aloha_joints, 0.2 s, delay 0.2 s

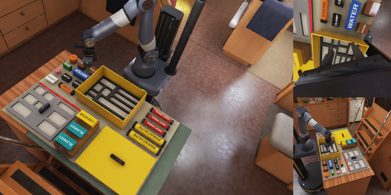R joints 38 20 103 0 57 22, 345 -221 208, 0 0 -100, -86 -50 0, 55. Torso joints 553. Base. Camera 985 354 1191, -56 -16 -81, -52 83 19
[0.659, 0.347, 1.806, -0.002, 0.988, 0.385, 0.50, 0.553, 0.000, 0.000, 0.000]

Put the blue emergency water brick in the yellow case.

[0.789, 0.532, 1.778, -0.011, 0.832, 0.544, 0.50, 0.553, 0.000, 0.000, 0.000]
